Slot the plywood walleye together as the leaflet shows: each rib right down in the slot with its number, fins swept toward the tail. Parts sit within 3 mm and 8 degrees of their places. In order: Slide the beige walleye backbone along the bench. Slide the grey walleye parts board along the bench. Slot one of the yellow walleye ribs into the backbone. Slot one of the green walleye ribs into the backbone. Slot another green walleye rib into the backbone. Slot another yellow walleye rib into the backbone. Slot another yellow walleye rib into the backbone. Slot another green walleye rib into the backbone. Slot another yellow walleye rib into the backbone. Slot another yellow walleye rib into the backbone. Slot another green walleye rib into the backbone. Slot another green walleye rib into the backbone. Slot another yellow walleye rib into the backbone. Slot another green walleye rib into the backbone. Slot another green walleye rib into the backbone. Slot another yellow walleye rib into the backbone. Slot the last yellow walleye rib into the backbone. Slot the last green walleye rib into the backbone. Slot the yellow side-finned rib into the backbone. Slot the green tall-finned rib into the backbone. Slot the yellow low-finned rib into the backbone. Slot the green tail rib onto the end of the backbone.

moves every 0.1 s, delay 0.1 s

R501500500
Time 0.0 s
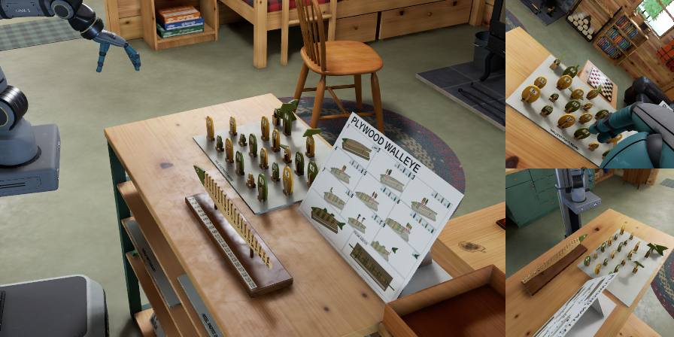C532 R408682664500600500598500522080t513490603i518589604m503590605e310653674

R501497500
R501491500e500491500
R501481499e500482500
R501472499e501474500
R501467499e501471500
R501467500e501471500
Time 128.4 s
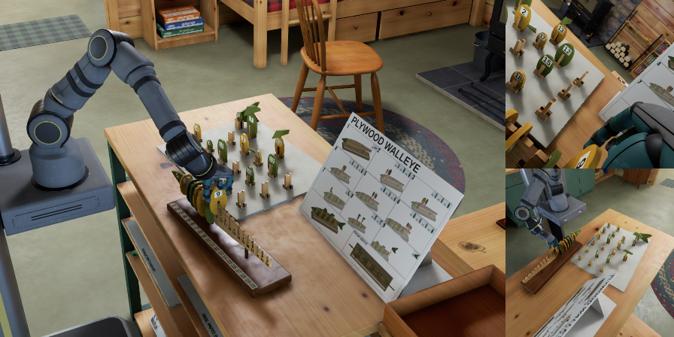C532 R478733588494599510582499557029t513509605i513565605m506538553e416651618

R500500500
R500499500
hold
hold
hold
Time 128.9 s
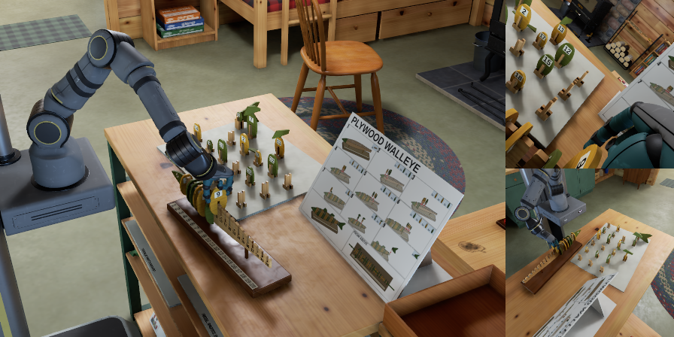C532 R478733588494599510582499557029t513510605i513565605m506538553e416651618

hold
R500497500
R500494500
hold
hold
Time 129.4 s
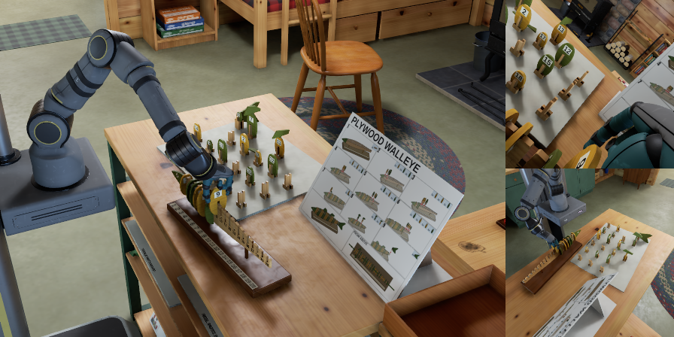C532 R478732588494599510582499557029t513510605i513565605m506538553e415650618

hold
hold
hold
R500502500500501501500
R500504500
R500506500
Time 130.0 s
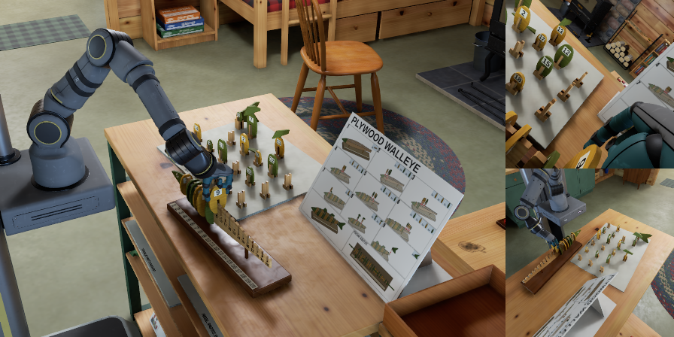C532 R478732588493599510582500557029t513510605i513565605m506538553e416650618

R500506500
R500506500500501500500
R500506500
R500505500
R501505500
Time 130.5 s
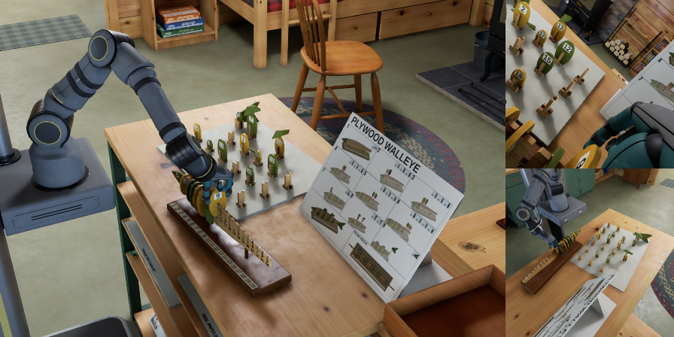C532 R478735588493599511583500556029t513510605i513565605m506538553e416651618

R501505500
R501506500
R500507500
R500507500
R500507500
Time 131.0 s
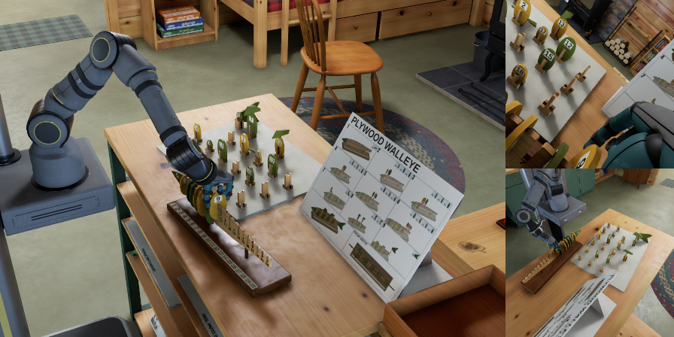C532 R478737588493599510583500556029t513510605i513565605m506538553e417652617

R500507500
R500507500
R500507500
R500507500
R501507500t500520497
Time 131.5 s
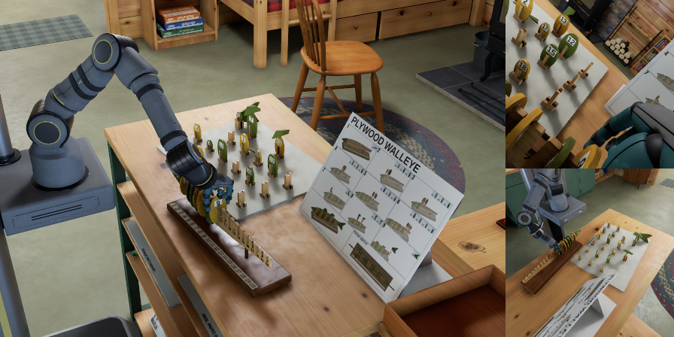C532 R478740588493599510583500556029t513510605i513565605m506538553e418653617

R501507500
R501507500
R500507500
R500507500
hold
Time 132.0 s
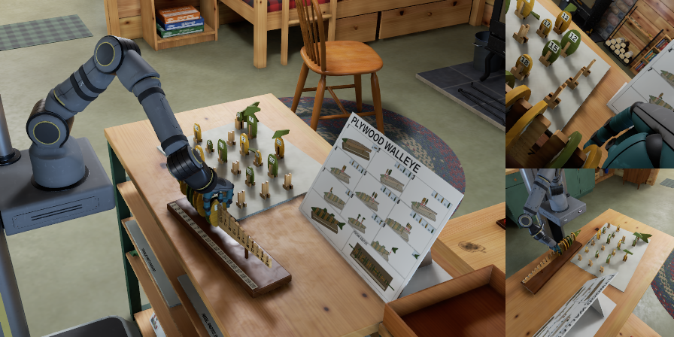C532 R478743588493599511583500556029t512510605i513565605m506538553e420654616

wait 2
Rt500516498i501485497
Rt500505500i500495500
Rt500499500i500501500
Rt500499500i500501500
Rt500498500i500502500
Rt500498500i500502500
Rt500495500i500507500m500500501
Rt500494500i500508500m500499505
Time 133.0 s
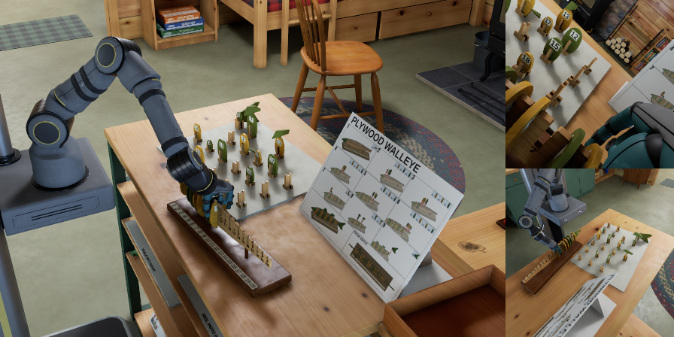C532 R478744588493599510583500556037t512505605i513571605m506538553e420655616

Rt500497500i500506500m500498506
Rm500499506
Rm500500505
Rt500501500m500501504
Rm500500502
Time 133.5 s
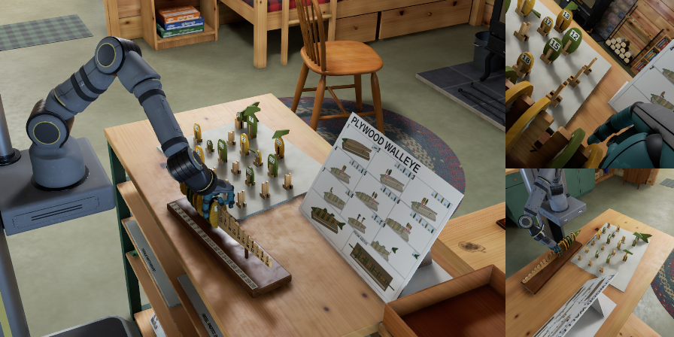C532 R478743588493599510583500556040t512503605i513575605m506536561e420654616

Rm499500503
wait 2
R500488501m500501503
R500474502500499500500m500501502
R498462510500494500500t500502500i500497500m500501500
R496458520500488500500t501508500i501491500m500500497e482484510
